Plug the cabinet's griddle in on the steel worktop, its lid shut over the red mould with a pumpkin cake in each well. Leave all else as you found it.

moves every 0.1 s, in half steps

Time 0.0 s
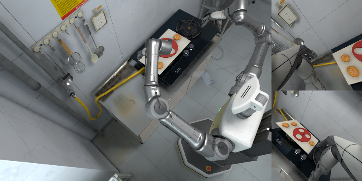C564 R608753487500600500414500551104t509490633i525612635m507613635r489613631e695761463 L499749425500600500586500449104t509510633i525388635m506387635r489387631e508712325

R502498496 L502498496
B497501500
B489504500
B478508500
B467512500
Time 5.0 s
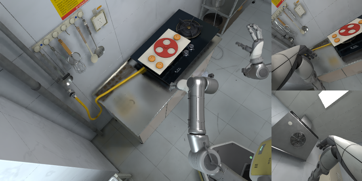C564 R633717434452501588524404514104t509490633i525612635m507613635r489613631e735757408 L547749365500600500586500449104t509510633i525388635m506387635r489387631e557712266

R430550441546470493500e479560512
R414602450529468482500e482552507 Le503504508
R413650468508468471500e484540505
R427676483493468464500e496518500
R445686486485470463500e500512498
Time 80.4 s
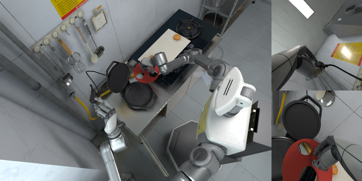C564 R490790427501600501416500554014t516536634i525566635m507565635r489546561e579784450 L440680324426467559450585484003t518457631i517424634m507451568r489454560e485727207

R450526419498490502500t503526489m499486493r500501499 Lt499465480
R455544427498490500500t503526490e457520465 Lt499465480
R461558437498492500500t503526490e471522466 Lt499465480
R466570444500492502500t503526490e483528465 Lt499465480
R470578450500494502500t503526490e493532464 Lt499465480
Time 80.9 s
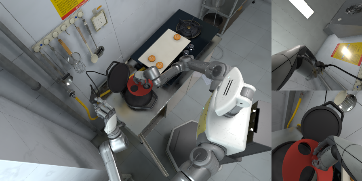C564 R478804408501600501412500547013t516536634i526566635m506565635r489547560e568790440 L440680324426467559450585484003t518457631i517424634m507451568r489454560e486727206

R473582454498494502500t503526490e495530464 Lt499465480
R475576458498494502500t503526490e496526466 Lt499465480
R486550475t503526490 Lt499465480
R497518492t503526490 Lt499465480
Rt503526490 Lt499465480
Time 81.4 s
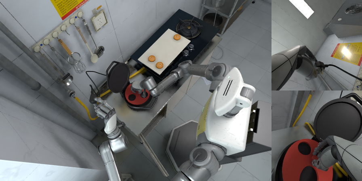C564 R472819399500600500410500544013t516536634i526566635m506565635r489547560e567796433 L440680323426467559450585484003t518457631i517424634m507451568r489454560e486727206

Rt503526490 Lt499465480
Rt503526490 Lt499465480
Rt503526490 Lt499465480
R502498502t504526490 Lt499465480
R504498504t504526490 Lt499465480
R504498504t504526490 Lt499465480
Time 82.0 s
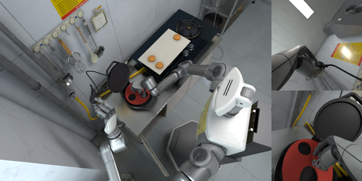C564 R472819400500600500410500544013t516536634i526566635m506565635r489547560e568796433 L440680324426467559450585484003t518457631i517424634m507451568r489454560e486727206

Rt504526490 Lt499465480
Rt504526490 Lt499465480
Rt504526490 Lt499465480
Rt504526490m499485493 Lt499465480
Rt504526490 Lt499465480
R502500502t504526490 Lt499465480
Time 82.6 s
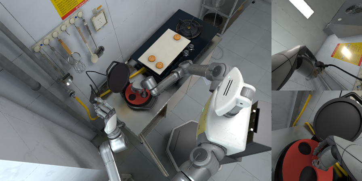C564 R472819400500600500410500544013t516536634i526566635m505564635r489547560e568796433 L440680324426467559450585484003t518457631i517424634m507451568r489454560e486727206

R502514502t504526490i497486495 Lt499465480
R504528502t504526490 Lt499465480
R504534504t504526490 Lt499465480
R502534504t504526490 Lt499465480
R502528502t504526490 Lt499465480
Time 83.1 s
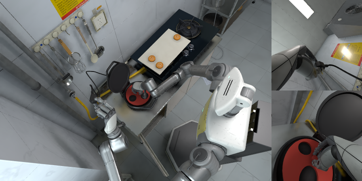C564 R472828400500600500410500544013t516536634i525566635m505564635r489547560e571798432 L440680324426467559450585484003t518457631i517424634m507451568r489454560e486727206

R502518502t504526490 Lt499465480
R502508500t504526490 Lt499465480
Rt504527490 Lt499465480
Rt504527490 Lt499465480
Rt503527490 Lt499465480
Rt503527489 Lt499465480
Rt503527489 Lt499465480
Rt503527489 Lt499465480
Rt503527490 Lt499465480
Rt503527490 Lt499465480
Rt503527490 Lt499465480
Rt503527489 Lt499465480
Rt503527489 Lt499465480
Rt503524491i498487496m501488494 Lt499465480
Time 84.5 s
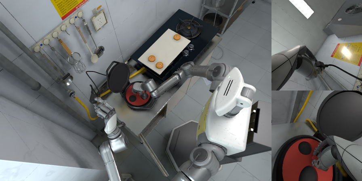C564 R472829400499600500410499544013t516535634i525566635m505564634r489547560e571799431 L440680324426467559450585484003t518457631i517424634m507451568r489454560e485727207

Rt501511497i499494499m501494498 Lt499465480
Rt500499500i500500499m499500500 Lt499465480
R504500500i500501500m499501500 Lt499465480
Lt499465480
R504482502t500500499i500501500m500501500 Lt499465480
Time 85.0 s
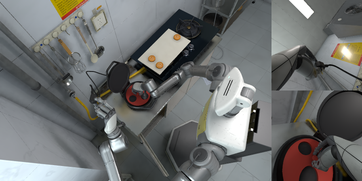C564 R472829400500600500410500544017t516533634i525568636m505565635r489547560e571799431 L440680324426467559450585484003t518457631i517424634m507451568r489454560e486727207

R504460504t500499500i500502500m500502500 Lt499465480
R515440513t499494500i500505500m500506500r500499502e489478521 Lt499465480
R530430528500502500500t499492500i500509500m501510500r500498505e502474534 Lt499465480
R543428545500504500500t498490500i500511500m501512501r501497507 Lt499465480
R550428553500504498500t498490500i500511500m502512501r501498507 Lt499465480
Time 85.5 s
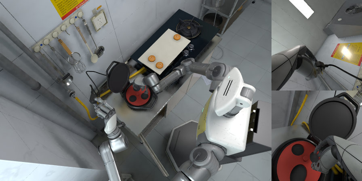C564 R478814406499600500411499545034t515526634i525577635m505575635r489544565e573794438 L440680324426467559450585484003t518457631i517424634m507451568r489454560e486727206

R554428556500504498500t498489500i500511500m501512500r500499505 Lt499465480
R556428558500504498500t498489500i500511500m501511500r500500503 Lt499465480
R558436560500504498500t498489500i500511500m500511500r500500502 Lt499465480
R563446564500504500500i500507500e551466544 Lt499465480
R567460567500504500500i500503500 Lt499465480
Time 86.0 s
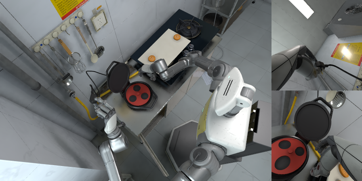C564 R492797422499600500412500548067t512510634i525593636m507592635r489543571e584786450 L440680324426467559450585484003t518457631i517424634m507451568r489454560e486727207

R569474571500506498500 Lt499465480
R569488571500506498500 Lt499465480
R571498571502506500500 Lt499465480
R571502571502506500500 Lt499465480
R571504571 Lt499465480
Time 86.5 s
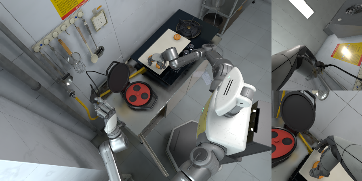C564 R511794442500600500415500553069t512509634i525594636m506593635r489543571e609780457 L440680324426467559450585484003t518457631i517424634m507451568r489454560e486727207

R550502549500502500500 Lt499465480
R522500520500502500500 Lt499465480
Lt499465480
Lt499465480
Lt499465480
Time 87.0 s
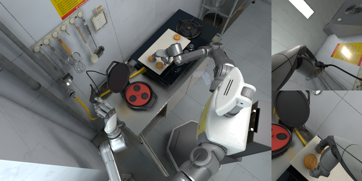C564 R517794448500600500416500554069t512509634i525594636m506593635r489543571e618778457 L440680324426467559450585484003t518457631i517424634m507451568r489454560e485727207

Lt499465480
Lt499465480
R502498496 Lt499465480
R502498496 Lt499465480
Lt499465480
